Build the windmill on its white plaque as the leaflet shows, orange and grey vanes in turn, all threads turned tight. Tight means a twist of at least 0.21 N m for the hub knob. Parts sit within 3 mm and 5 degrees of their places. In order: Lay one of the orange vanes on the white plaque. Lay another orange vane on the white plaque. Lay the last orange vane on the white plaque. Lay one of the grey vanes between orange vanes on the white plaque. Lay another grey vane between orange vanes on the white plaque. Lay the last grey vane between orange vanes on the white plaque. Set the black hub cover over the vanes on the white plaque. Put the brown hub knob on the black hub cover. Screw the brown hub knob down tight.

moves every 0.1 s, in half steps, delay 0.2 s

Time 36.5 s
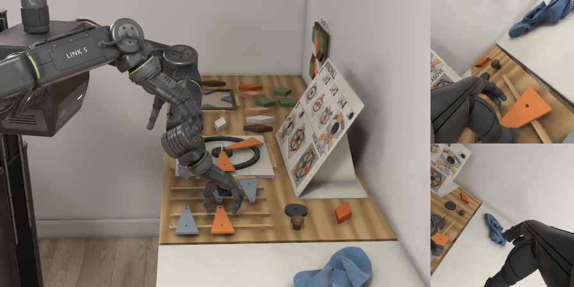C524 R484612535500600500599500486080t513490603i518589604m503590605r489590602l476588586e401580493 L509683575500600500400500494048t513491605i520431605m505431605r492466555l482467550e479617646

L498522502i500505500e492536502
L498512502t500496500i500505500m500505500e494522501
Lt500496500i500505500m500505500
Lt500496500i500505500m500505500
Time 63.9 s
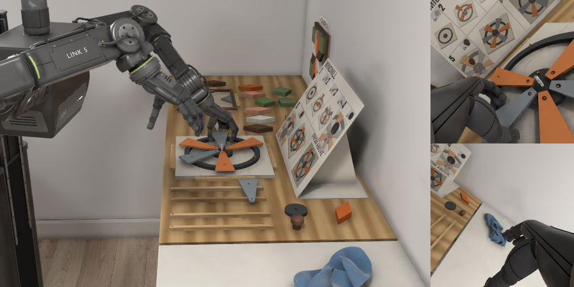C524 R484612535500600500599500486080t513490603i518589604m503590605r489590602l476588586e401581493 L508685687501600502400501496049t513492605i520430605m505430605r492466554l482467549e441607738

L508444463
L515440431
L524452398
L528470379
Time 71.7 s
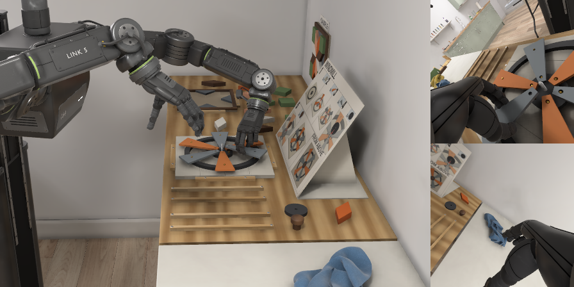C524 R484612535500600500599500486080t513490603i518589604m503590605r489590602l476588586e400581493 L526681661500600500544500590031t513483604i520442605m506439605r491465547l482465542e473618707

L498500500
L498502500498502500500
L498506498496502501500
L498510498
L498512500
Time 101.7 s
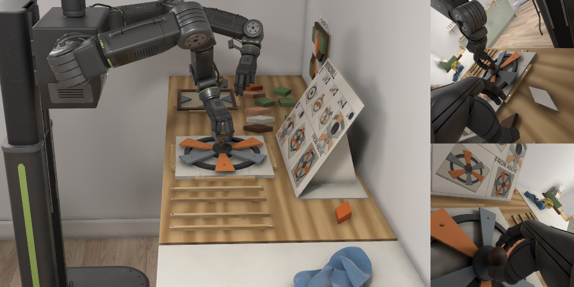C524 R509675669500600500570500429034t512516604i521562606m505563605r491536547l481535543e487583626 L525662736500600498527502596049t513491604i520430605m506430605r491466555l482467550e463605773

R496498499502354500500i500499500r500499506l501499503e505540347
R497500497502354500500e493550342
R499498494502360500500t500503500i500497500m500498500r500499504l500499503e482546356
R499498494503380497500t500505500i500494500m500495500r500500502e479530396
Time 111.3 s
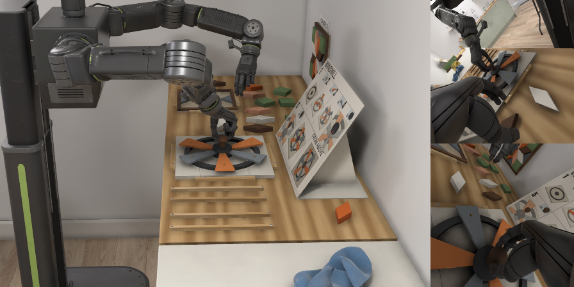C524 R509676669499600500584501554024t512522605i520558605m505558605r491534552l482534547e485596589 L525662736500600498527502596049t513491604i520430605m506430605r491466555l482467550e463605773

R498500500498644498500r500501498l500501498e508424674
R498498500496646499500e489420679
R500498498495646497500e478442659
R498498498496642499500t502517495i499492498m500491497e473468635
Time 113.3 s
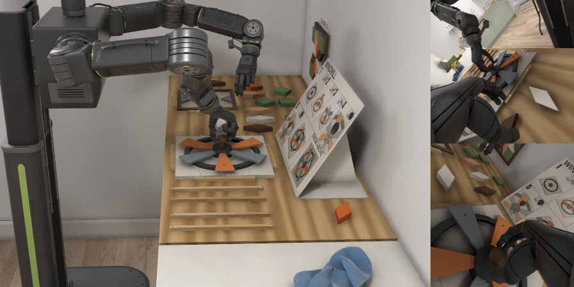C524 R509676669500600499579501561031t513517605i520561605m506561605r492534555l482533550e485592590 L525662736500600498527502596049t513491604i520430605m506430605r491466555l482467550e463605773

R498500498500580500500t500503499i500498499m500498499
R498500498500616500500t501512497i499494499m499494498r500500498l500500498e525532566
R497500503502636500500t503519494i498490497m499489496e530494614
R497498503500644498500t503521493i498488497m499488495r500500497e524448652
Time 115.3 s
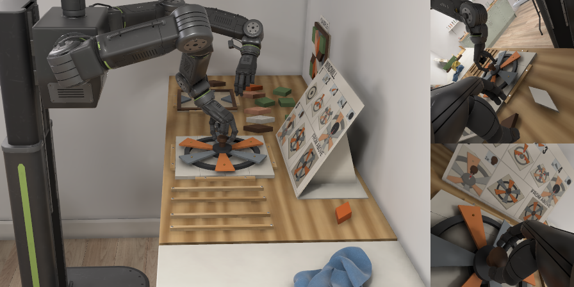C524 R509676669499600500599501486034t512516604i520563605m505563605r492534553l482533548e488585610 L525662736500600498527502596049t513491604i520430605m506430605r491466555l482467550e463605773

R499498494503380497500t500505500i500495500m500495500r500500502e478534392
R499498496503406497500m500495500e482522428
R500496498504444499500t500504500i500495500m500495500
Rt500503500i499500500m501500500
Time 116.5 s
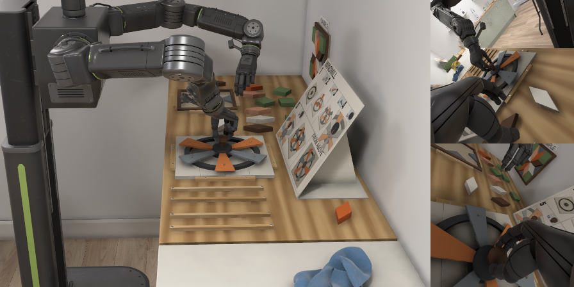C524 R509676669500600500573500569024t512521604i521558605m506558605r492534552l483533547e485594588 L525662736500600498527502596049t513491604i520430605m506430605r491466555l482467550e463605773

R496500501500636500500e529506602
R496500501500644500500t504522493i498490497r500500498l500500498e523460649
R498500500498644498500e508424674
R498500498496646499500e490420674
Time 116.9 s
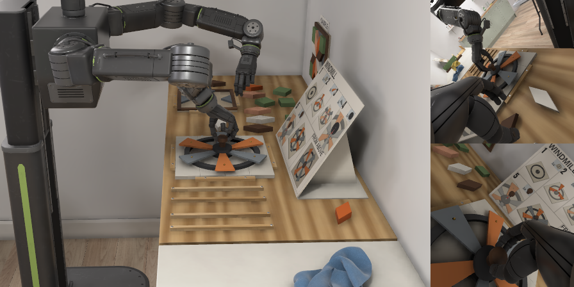C524 R509676669499600501600501506024t511521604i521558605m506558605r492534550l482534545e489596602 L525662736500600498527502596049t513491604i520430605m506430605r491466555l482467550e463605773

R498498498496646499500t504521493r500501499l500501499e478444659
R498498498498642498500t503516495i498492498m499491497e473468635
R498498500498622498500t500506499i499497499m500497499r499500500l501500500e475486600
R498498500500590498500t499500500i500501500m500501500r500499501l500499501e480494574
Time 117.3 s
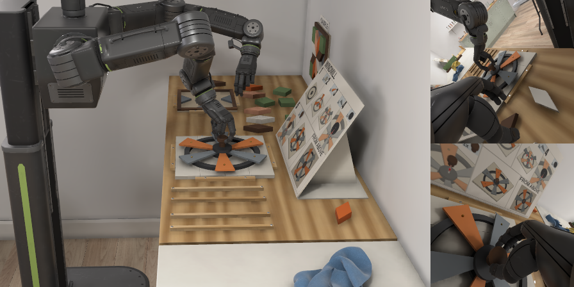C524 R509676669499600500568501427024t513521604i521558605m506558605r492534548l482534544e487585629 L525662736500600498527502596049t513491604i520430605m506430605r491466555l482467550e463605773

R498498500500532498500t499499500m500502500e492500528
R498498498500474500500t500498500i500501500m500502500e505504487
R497500497500420500500t500498500i500502500m500502500e518512445
R499500496500384500500t500495500i500504500m500504500r500500501e518504424
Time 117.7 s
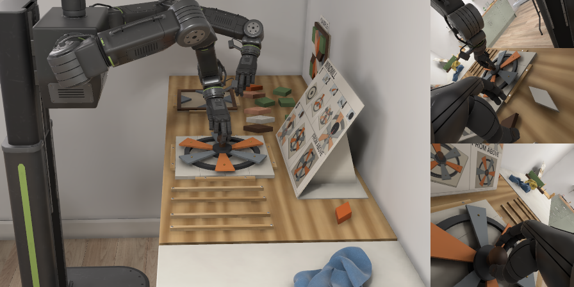C524 R509676669500600500529500404027t512520604i521560605m505560605r492533549l482533544e484583637 L525662736500600498527502596049t513491604i520430605m506430605r491466555l482467550e463605773

R498498498502364500500m500503500r500500502l501499502
R496498499502356500500t501497500i499502500r500501504e508494400
R494498499502356500500l500500504e510516371
R496498499502354500500r499500503e506544345
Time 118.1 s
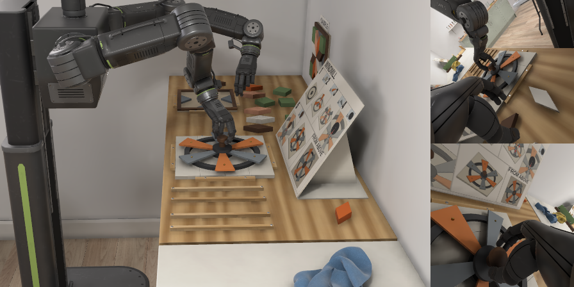C524 R509676669500600500584500445036t512515604i521564605m505564605r492533550l482533546e487583622 L525662736500600498527502596049t513491604i520430605m506430605r491466555l482467550e463605773

R497498497502354500500e494552344
R499498494502358498500t500503500i500497500m500497500r500500502l500500502e482548356
R499498494503380497500t500505500i500495500m500495500e478534392
R499498496503410497500m500495500e481528426
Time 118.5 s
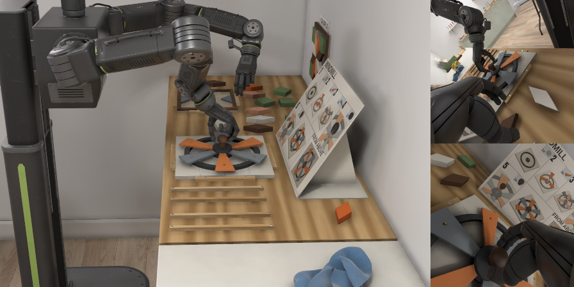C524 R509676669499600499596502530037t513515604i520564605m505564605r491534554l482533549e487589597 L525662736500600498527502596049t513491604i520430605m506430605r491466555l482467550e463605773

R500498498503468497500t500504500i500495500m500495500e491536459
R500498500502524500500t500504500i499500500m500499500
R498498498500580500500t500501500i500499500m500499499
R498500498500616502500t501509498i499496499m500495498r500500499l500500499e525534564
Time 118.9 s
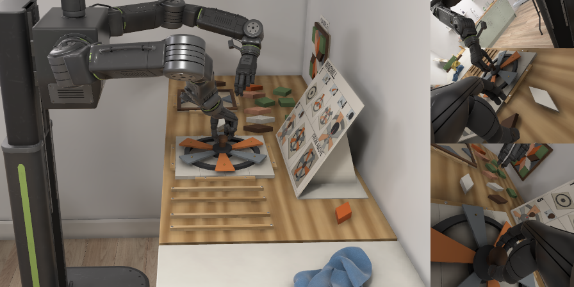C524 R509676669500600499574500567028t513519604i520559606m505559606r492534555l482533550e485595588 L525662736500600498527502596049t513491604i520430605m506430605r491466555l482467550e463605773

R496500501500636500500t502517496i499491498m500491497r500500497l501500498e530496608
R497500503500644498500t503521494i499488497m499488496e524450652
R496498501497646497500t503520494l501500498e508424672
R498498500497646497500t504520493i499488497m500488496r500500498l501500498e488422677
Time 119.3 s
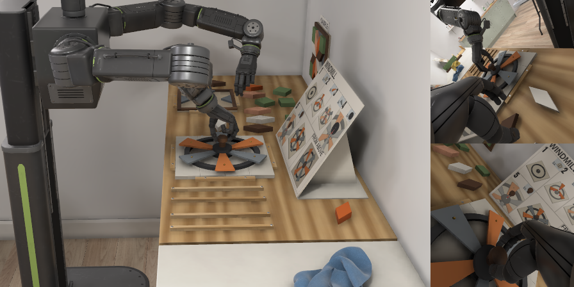C524 R509676669498600500600502506025t512521604i520559605m505559605r492534553l482533549e489596603 L525662736500600498527502596049t513491604i520430605m506430605r491466555l482467550e463605773

R500498500497646497500r500500498e479448654
R500496500498642498500t502515496i498491498m500491498l500500499e474468631
R500496500498622498500t501506499i499497499m499497499r500500501e475484600
R500496500498590498500t499500500i500501500m499501500l500500501e479492572
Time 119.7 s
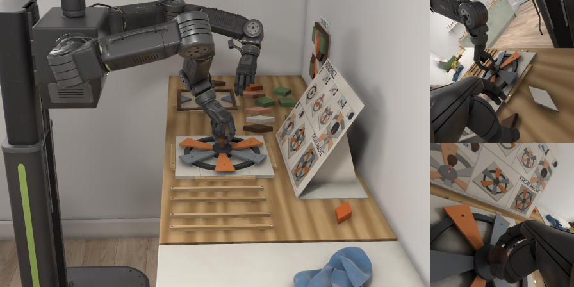C524 R509676669500600500568501427024t512521604i521558605m505558605r492534551l483533547e487585629 L525662736500600498527502596049t513491604i520430605m506430605r491466555l482467550e463605773

R498498500500532498500t500499500i500502500m500502500e492500528
R498498498500476500500t500499500i500502500m500502500e505504487
R497498497500420500500t501498500i500503500m500502500e516510445
R499498496500384500500t501497500i500504500m500503500e516500427
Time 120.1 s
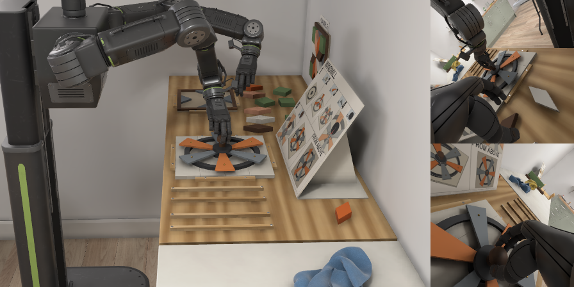C524 R509676669500600500529500404027t511520604i521560605m504560605r492534552l483533547e485584637 L525662736500600498527502596049t513491604i520430605m506430605r491466555l482467550e463605773

R498498498502364500500t500497500i500503500e512490415
R496498499502356500500i500501500e510494397
R494498499502356500500e510516371
R496500499502354500500t500499500r500500502l500500501e505542347
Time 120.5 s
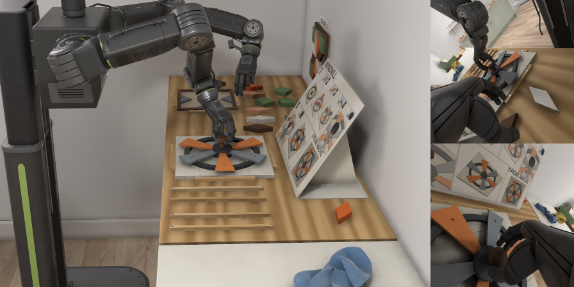C524 R509676669500600500584500445034t512517604i521564605m505563605r492534552l483533547e487583622 L525662736500600498527502596049t513491604i520430605m506430605r491466555l482467550e463605773

R497500497502356500500i499500500e493550342
R499498494502358500500t501503500i499497500m501497500r499500503l500500502e482548354
R499496494503380497500t501505500i499495500m501495500l500500502e478534390
R499496496503406497500i500495500m501495500e481522426
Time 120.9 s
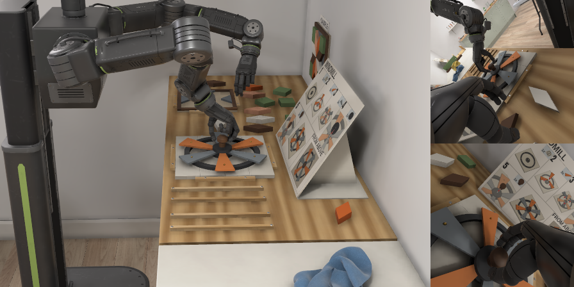C524 R509676669499600499598501519035t512516604i521564605m505564606r492534554l482533548e488588603 L525662736500600498527502596049t513491604i520430605m506430605r491466555l482467550e463605773

R500498498503444497500t500504500i500495500m500494500
R500498500502472500500t500502500i500498500m500498499
Rt501511498i499495499m500495498r500500498l500500499
Rt501519494i499491497m500492496l500500498
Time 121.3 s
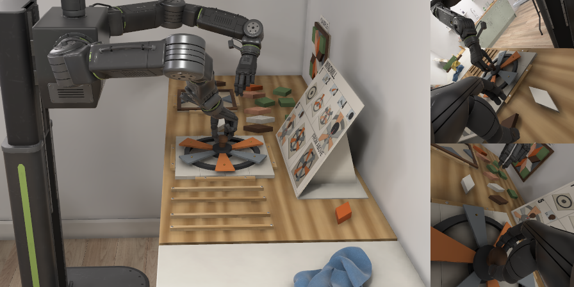C524 R509676669501600499568500573027t513519604i520559606m505559606r491534556l482533550e485592588 L525662736500600498527502596049t513491604i520430605m506430605r491466555l482467550e463605773

Rt502522493i499490497m499490496r500500497l501500498
R498498498502504500500t502522493i499489497m499489496l501500498
R498498498500526500500r500500498l501501498
R498498498500552500500r500500498
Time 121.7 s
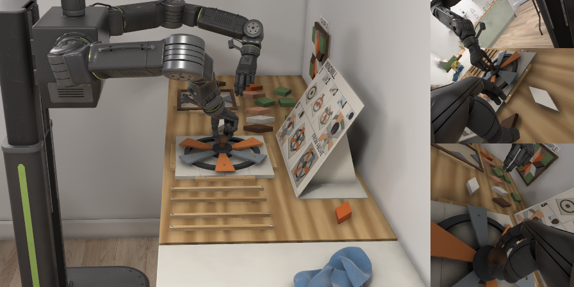C524 R509676669500600500567500575024t513521604i520558605m505558605r491534553l482533548e484592588 L525662736500600498527502596049t513491604i520430605m506430605r491466555l482467550e463605773

R498500500500588500500r500500498l500500498e517536529
R498500500500618500500
R496500501500636500500r500500498l500500498e529504604
R496500501500644500500e523462649
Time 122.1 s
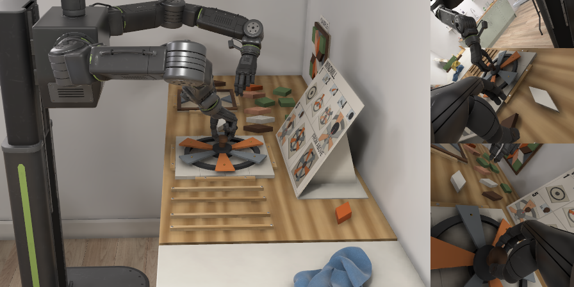C524 R509676669499600500589501546024t513521604i521558605m505558605r491534551l482533546e487598592 L525662736500600498527502596049t513491604i520430605m506430605r491466555l482467550e463605773

R498500500498644498500e508424672
R498498498496646499500r500501498l500501498e489422679
R498498498495646497500e478444659
R498498498498642498500t502516495i498492498m500492497l500500499e473468635
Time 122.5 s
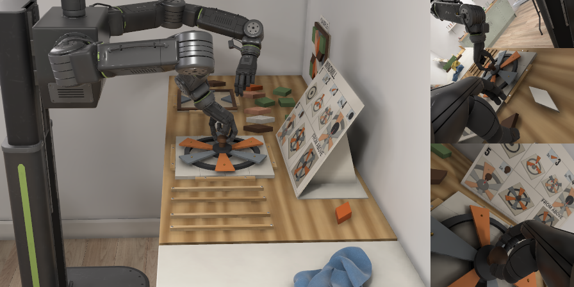C524 R509676669499600501593502463024t512521604i521558605m504558605r492534549l482534544e489589618 L525662736500600498527502596049t513491604i520430605m506430605r491466555l482467550e463605773

R498498498498622498500t500506499i499497500m500497500r500499501l500500501e475484600
R498498500500590498500t499500500i500501500m500501500e481494570
R498498498500532500500t499499500i500501500l500500501e493500524
R498498498500474500500t500498500i500502500m500502500e505504487
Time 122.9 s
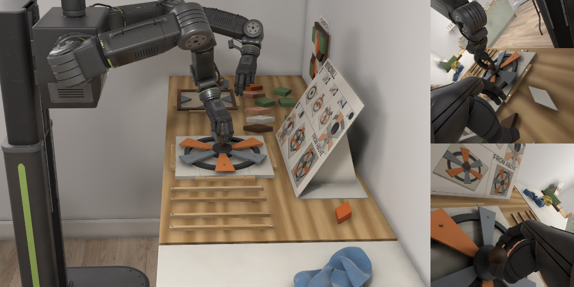C524 R509676669500600500538500407025t513521604i520559605m504558605r492534549l482534544e485584636 L525662736500600498527502596049t513491604i520430605m506430605r491466555l482467550e463605773

R497500497500418500500t500498500i500502500m500502500e516510445
R497498497500384500500t500496500i500504500m500504500e516500427
R498498498502364500500i500502500e512492415
R498498500502356500500m500501500e510494397
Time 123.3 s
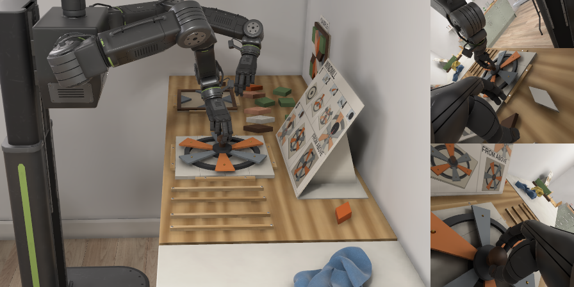C524 R509676669500600500546500411029t512519604i521561605m504561605r492534549l481534544e486584634 L525662736500600498527502596049t513491604i520430605m506430605r491466555l482467550e463605773

R496498499502354500500t500498500r500500503l500500501e510518371
R494498499502354500500i499500500m501500500e505542347
R495498497502354500500i499501500l501499505e493550342
R499498494502358498500t501503500i499497500m501497500r500500504l501499505e482546354
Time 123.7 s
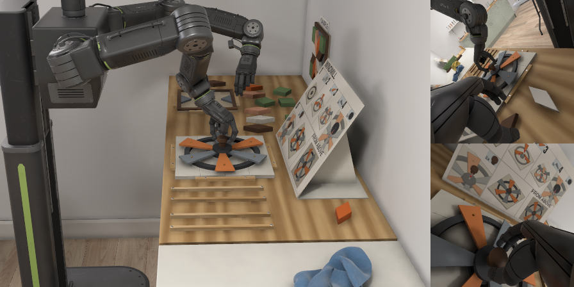C524 R509676669499600500597501475035t512515604i521563605m504563605r492533550l481534544e488584616 L525662736500600498527502596049t513491604i520430605m506430605r491466555l482467550e463605773

R501498494503380497500t501505500i500495500m500495500e478534392
R499498496503410497500m500495500e481528426
R500498498504468499500t500504500i500495500m500495500e490536457
R498498500502524500500t500504500i500499500m500501500
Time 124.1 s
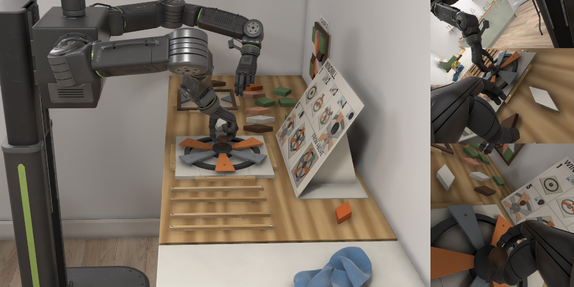C524 R509676669500600499579501561030t513518604i520560605m505560605r492533555l482533550e485592590 L525662736500600498527502596049t513491604i520430605m506430605r491466555l482467550e463605773

R498500498500580500500i500497499m500498499
R498500498500616500500t501512497i499494498m500494497r500501498l500500499e525532564
R496500501500636500500t503519494i499489497m499488496r500500497l500500498e529494612
R497498503500644498500t503520493i498488497m499488496l501500498e524450652
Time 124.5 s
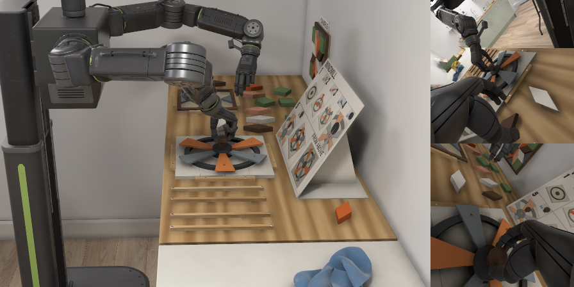C524 R509676669499600499589501546027t512520605i520559605m505560605r492533555l482533550e487599591 L525662736500600498527502596049t513491604i520430605m506430605r491466555l482467550e463605773

R498498500497646497500t503520494i498488497m499487496r500500498l501500498e508426674
R498496500497646497500m500488496r500500498l501500498e488420677
R500496498497646497500r500500498e478444657
R498496498498642498500t503515496i499491498m500491498e474468631
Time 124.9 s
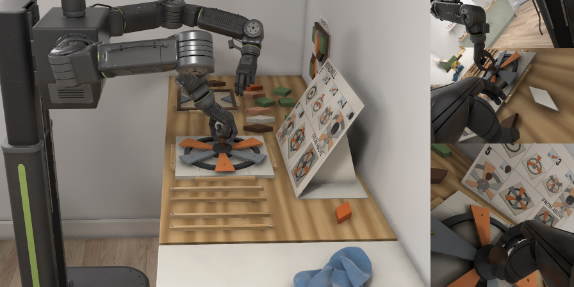C524 R509676669498600501596502474024t512522604i520558605m504559605r492533552l483533548e490592610 L525662736500600498527502596049t513491604i520430605m506430605r491466555l482467550e463605773

R498496500498622498500t501505499i499497499m500497499r500500501e475486600
R498496500498590498500t499500500i500501500m500501500l500500501e481494570
R498498500500532498500t499499500i500501500m500502500e492500528
R498498498500476500500t500498500i500502500m500502500e505504487
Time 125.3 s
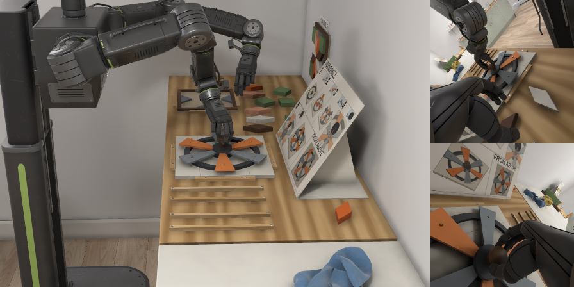C524 R509676669500600500538500408025t512521604i521558605m504559605r492533551l483533546e485584636 L525662736500600498527502596049t513491604i520430605m506430605r491466555l482467550e463605773

R497498497500420500500t500498500i500502500m500502500e516510445
R499498496500384500500t500496500i500503500m500503500e518502424
R500498498502364500500
R498498498502356500500t500498500m500501500e510494397
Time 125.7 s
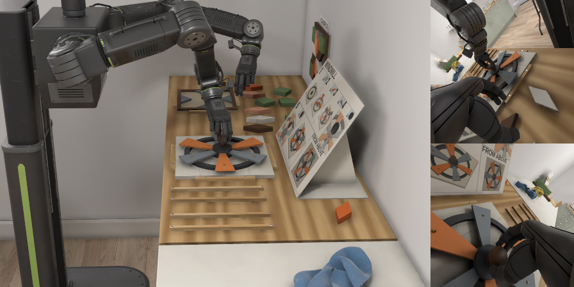C524 R509676669499600500554500416030t512518604i521561605m505562605r492533552l482533547e486584630 L525662736500600498527502596049t513491604i520430605m506430605r491466555l482467550e463605773

R494498499502354500500t501499500i499501500r500500501l500500501e510516369
R494498499502354500500t501499500r500500502e505542347
R495498497502356500500m501500500l500500501e493550342
R499498494502360498500t500503500i500497500m501497500r500500503l500500502e482546356
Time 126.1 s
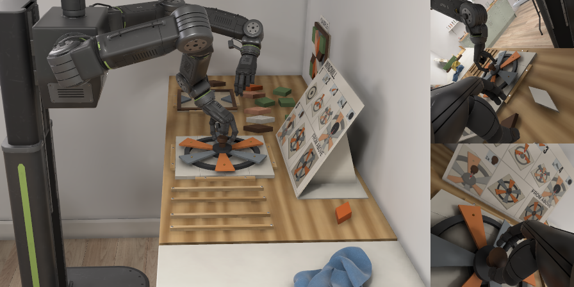C524 R509676669499600499599501486035t512516604i520563605m505563605r492533553l482533548e488585610 L525662736500600498527502596049t513491604i520430605m506430605r491466555l482467550e463605773

R499498494503380497500t500505500i500495500m501495500e478534392
R499498496503406497500m500495500e481524426
R500498498504442499500t500504500i500495500m500494500
Rt500503500i500501500m500500499
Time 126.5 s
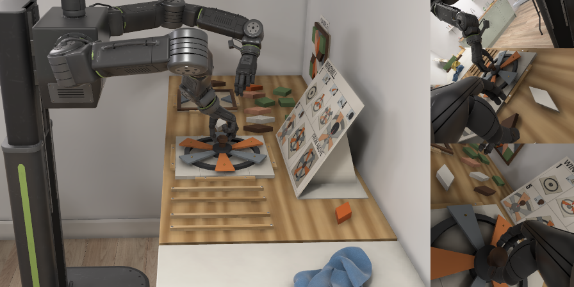C524 R509676669500600499579501561029t512519604i520561605m506560606r492533556l482533550e485592590 L525662736500600498527502596049t513491604i520430605m506430605r491466555l482467550e463605773

Rt501507498i500497499m500496498r500500499
Rt501515496i499493498m500493497r500500498l500500498
Rt502522493i499489497m500488496r500500497
R498498498500504500500l501500498
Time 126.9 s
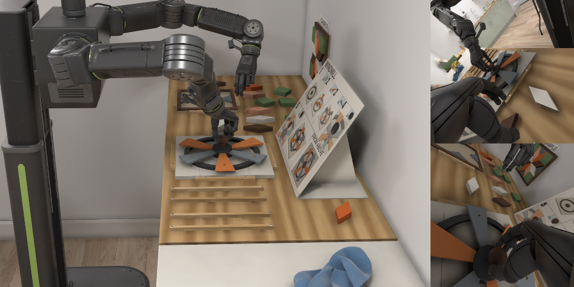C524 R509676669500600500567500574026t513520604i520559605m505559605r492533555l482533550e484592588 L525662736500600498527502596049t513491604i520430605m506430605r491466555l482467550e463605773

R498498498500524500500r500500497l501501498
R498498500500552500500i498490498
R498498500500588500500r500500498l500500498e517538529
R498500500500618500500r500500498l500500498e525540564
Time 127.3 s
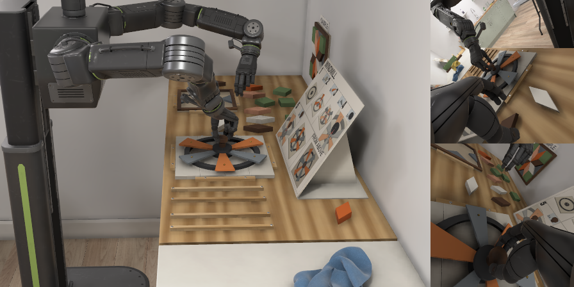C524 R509676669500600500573500569024t512521604i521558605m506559605r492533552l483533547e485594588 L525662736500600498527502596049t513491604i520430605m506430605r491466555l482467550e463605773

R498500500500636500500e528506608
R496500501498644498500m499489496r500500498l500500498e524462644
R498500500498644498500e509428668
R498498498496646499500e490422676
